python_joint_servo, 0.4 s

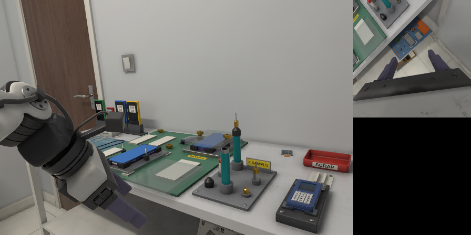R joints 110 92 -93 136 57 -66 -106, 606 -286 945, 53 -28 -80, -60 -79 -13, 81. Torso joints 658. Base. Camera 310 -552 1169, 86 47 -21, 47 -88 -8
arm.servo_j([1.924, 1.599, -1.630, 2.377, 0.992, -1.151, -1.852])
arm.gripper.move(0.081)
torso.move(0.658)
base.move(0.000, 0.000, 0.000)

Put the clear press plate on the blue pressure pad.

arm.servo_j([1.897, 1.508, -1.724, 2.336, 0.560, -1.067, -1.341])
torso.move(0.663)
